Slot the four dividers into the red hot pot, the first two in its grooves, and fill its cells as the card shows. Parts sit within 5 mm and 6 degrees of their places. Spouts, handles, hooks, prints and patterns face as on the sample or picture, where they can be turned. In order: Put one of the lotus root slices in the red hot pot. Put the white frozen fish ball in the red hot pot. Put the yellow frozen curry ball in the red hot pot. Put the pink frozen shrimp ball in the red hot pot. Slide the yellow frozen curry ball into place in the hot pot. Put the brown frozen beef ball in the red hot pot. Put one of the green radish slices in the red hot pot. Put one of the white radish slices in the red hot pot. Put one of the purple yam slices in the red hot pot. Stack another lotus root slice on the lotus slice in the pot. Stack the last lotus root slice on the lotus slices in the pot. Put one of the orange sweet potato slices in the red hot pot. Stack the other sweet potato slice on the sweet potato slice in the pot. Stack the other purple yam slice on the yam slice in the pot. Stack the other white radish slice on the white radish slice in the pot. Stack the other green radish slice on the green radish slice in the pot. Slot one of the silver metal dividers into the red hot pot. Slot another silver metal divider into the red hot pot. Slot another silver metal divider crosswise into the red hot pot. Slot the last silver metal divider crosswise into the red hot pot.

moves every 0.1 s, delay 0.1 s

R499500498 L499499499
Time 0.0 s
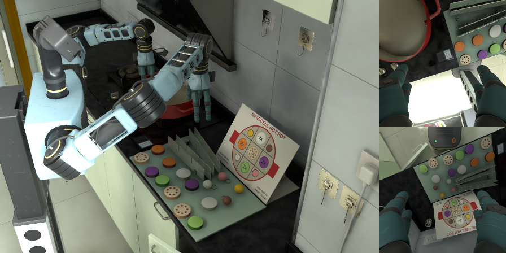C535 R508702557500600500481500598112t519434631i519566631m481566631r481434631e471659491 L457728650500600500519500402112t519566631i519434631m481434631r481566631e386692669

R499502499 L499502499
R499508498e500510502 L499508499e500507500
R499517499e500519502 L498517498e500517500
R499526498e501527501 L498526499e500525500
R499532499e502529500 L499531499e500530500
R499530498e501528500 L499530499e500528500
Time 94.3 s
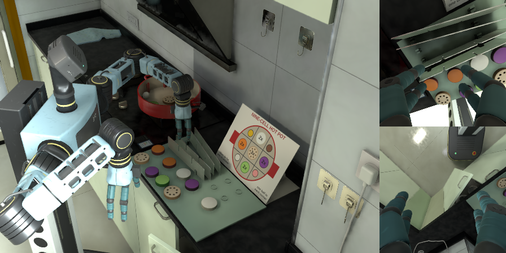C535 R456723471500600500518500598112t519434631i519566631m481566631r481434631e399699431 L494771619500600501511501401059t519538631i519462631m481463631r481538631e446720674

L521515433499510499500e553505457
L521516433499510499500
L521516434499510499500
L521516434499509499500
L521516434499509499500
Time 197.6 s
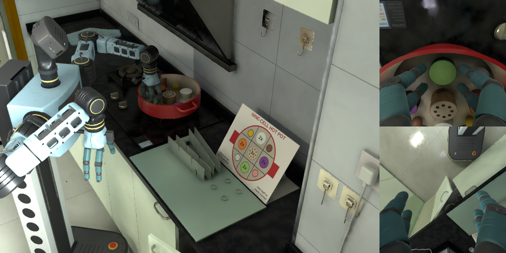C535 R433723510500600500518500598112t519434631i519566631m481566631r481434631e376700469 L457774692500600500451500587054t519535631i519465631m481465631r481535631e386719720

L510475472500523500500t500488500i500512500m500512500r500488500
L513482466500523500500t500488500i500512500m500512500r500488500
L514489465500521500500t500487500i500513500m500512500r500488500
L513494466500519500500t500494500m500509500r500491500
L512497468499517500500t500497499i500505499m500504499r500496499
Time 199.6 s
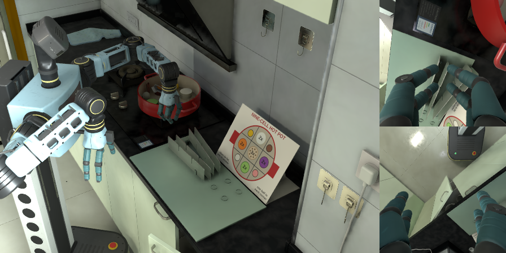C535 R433723510500600500518500598112t519434631i519566631m481566631r481434631e376700469 L481767635500600500564500577013t519515631i519486631m481485631r481515631e441717700

L511516471500515499500
L510520473500516499500
L507520481500514500500
L503516490499510499500
L501510497499505499500
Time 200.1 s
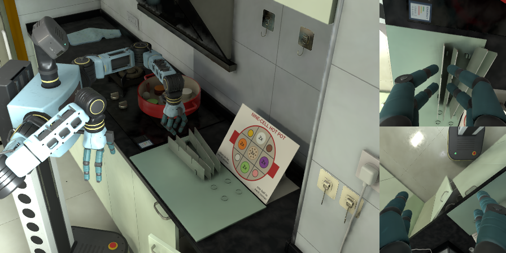C535 R433723510500600500518500598112t519434631i519566631m481566631r481434631e376700469 L485773625500600501578500562013t519515631i519485631m481485631r481515631e449720691

hold
hold
L499500500500500500500
hold
hold
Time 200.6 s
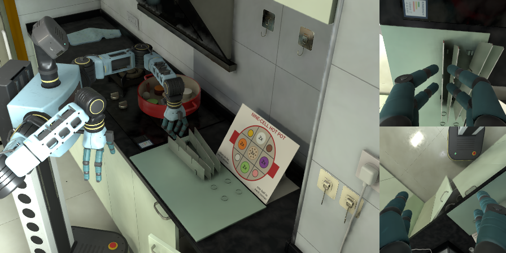C535 R432723510500600500518500598112t519434631i519566631m481566631r481434631e376700469 L486776623500600500582500557013t519515631i519485631m481485631r481515631e449721690

L501502496
L505504491
L511510480500501500500e513500479
L517515472
L519518466
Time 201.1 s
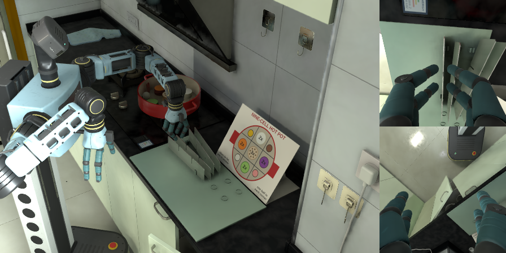C535 R432723510500600500518500598112t519434631i519566631m481566631r481434631e376700469 L488778620500600500582500557013t519515631i519485631m481485631r481515631e451721687

L519517467500501499500
L513516475
L508513485
L503512494
L501511499
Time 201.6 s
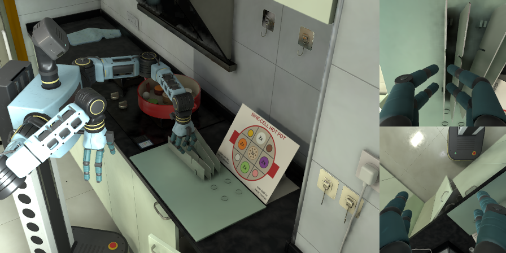C535 R433723510500600500518500598112t519434631i519566631m481566631r481434631e376700469 L495785608500600501583500556013t519515631i519485631m481485631r481515631e457724674

L499511501
L499510501t500495500i500505500m500506500r500494500
hold
L501503501t500495500i500505500m500506500r500494500
L501500502t500495500i500505500m500506500r500499500
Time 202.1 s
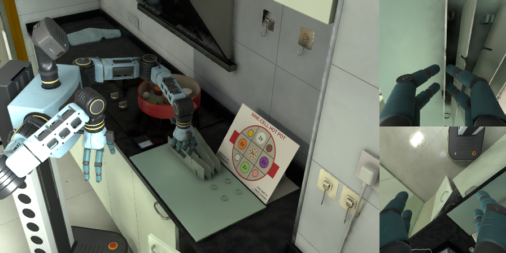C535 R433723510500600500518500598112t519434631i519566631m481566631r481434631e376700469 L495790607500600500583500556007t519512631i519488631m481489631r481511632e457726673

L501500502t500501500i500505500m500506500
Lt500499500i500503500m500502500r500498499
Lt500490495i500513493m500514492r500484492
Lt500480489i500525483m500525483r500471482
L500499501t500476485i500533474m500534474r500464474
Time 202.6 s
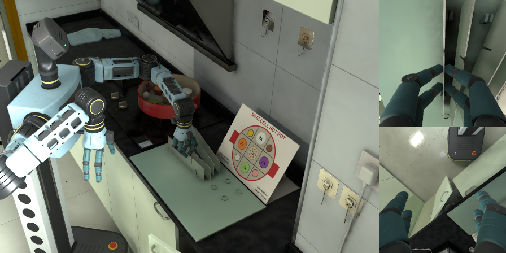C535 R432723510500600500518500598112t519434631i519566631m481566631r481434631e376700469 L496790608500600500583500556000t519509631i519494631m481494631r481509631e457726673

Lr500465475
L499497501
L499494501t500478487i500532476
L499488501r500466476
L499477501
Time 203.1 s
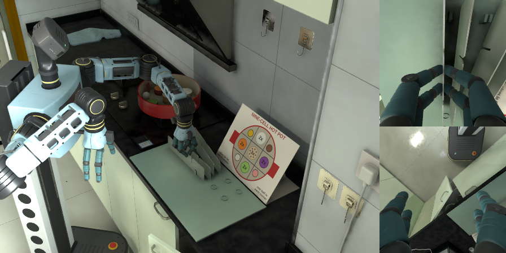C535 R433723510500600500518500598112t519434631i519566631m481566631r481434631e376700469 L496789608500600500583500556000t519507630i519495630m481495630r481507630e457726674

L499466501
L499452503
L498442507e499476504
L497438517500501500500e495472512
L495440528
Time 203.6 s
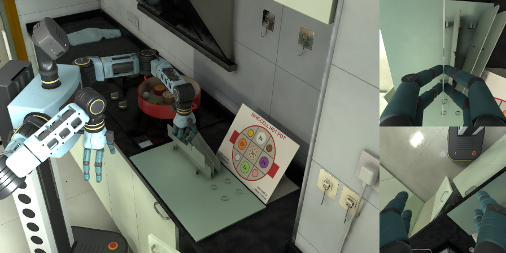C535 R433723510500600500518500598112t519434631i519566631m481566631r481434631e376700469 L496772609500600500583500556000t519507630i519495630m481495630r481507630e457720675

L494449543500501501500
L493460554500501501500
L492474563
L491485568
L491494570500501500500
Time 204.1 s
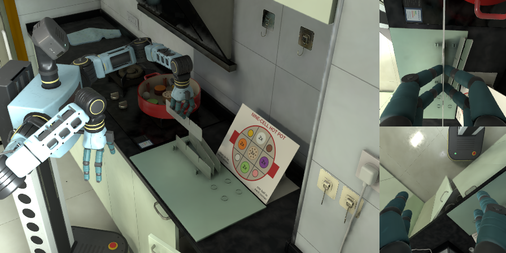C535 R433723510500600500518500598112t519434631i519566631m481566631r481434631e376700469 L494754629500600500584500554000t519507630i519495630m481495630r481507630e450713688

L490498571e463503542
L490500570501501500500e462504538
L490500570501501501500e460503534
L490500570
L490500570
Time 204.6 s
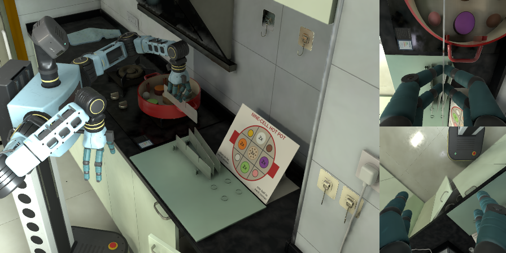C535 R433723510500600500518500598112t519434631i519566631m481566631r481434631e376700469 L490753658500600499585500553000t519507630i519495630m481495630r481507630e434715706

L490500570501501500500
L490500570
L490501570
L491500570
L491500565
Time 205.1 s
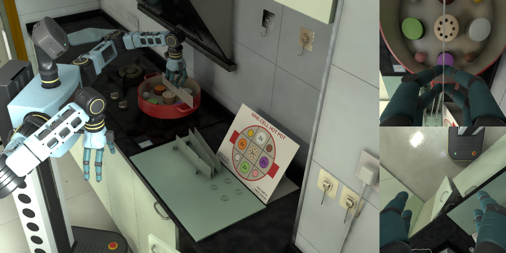C535 R433723510500600500518500598112t519434631i519566631m481566631r481434631e376700469 L487754685500600499585500552000t519507630i519495630m481495630r481507630e418717715

L492500558
L493500544501501500500
L495500530
L497499516
hold
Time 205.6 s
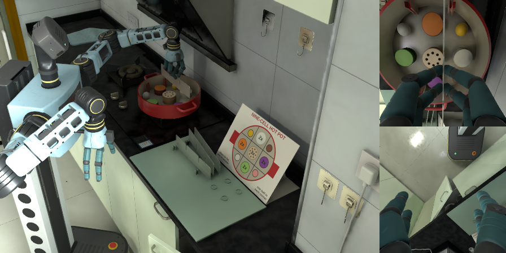C535 R433723510500600500518500598112t519434631i519566631m481566631r481434631e376700469 L484754708500600499586500552000t519507630i519495630m481495630r481507630e410718718

hold
hold
L501501500
L503504501500499500500
L503507501
L501508501
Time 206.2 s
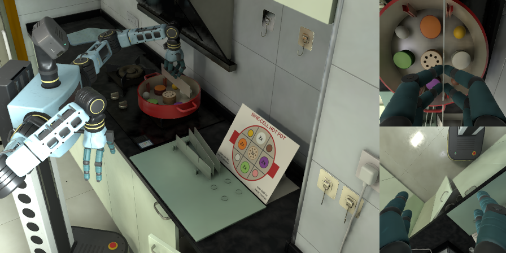C535 R433723510500600500518500598112t519434631i519566631m481566631r481434631e376700469 L484755709500600500586500552000t519507630i519495630m481495630r481507630e410718718

L500509501
L501508501
L503507502
L505505502
L504505502t500479487m500533473r500466475
